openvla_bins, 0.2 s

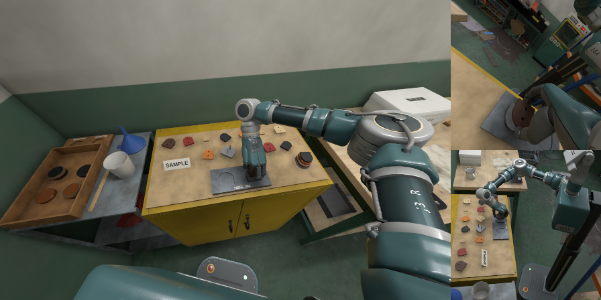R 111 71 570, 0 63 77, 19 76 -62, 50, tips 13 14 125, 23 79 125, 7 79 126, -10 43 56, -22 41 51. Base. Head 12 51. Camera 559, 0 -63 -78

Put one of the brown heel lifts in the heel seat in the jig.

128 130 131 128 128 128 93 129 128 127 128 128 128 128 128 128 128 128 128 128 128 128 128 128 128 128 128
